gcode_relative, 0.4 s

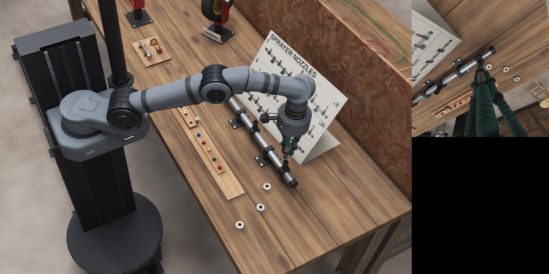R 413 554 151, 0 1 -100, 99 14 0, 13. Base. Camera 1163 -137 1426, -56 29 -77, 46 89 0

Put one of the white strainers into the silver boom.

G91 G1 X4.0 Y1.4 Z-4.8 A0.0 B0.0 C0.0 S9.4
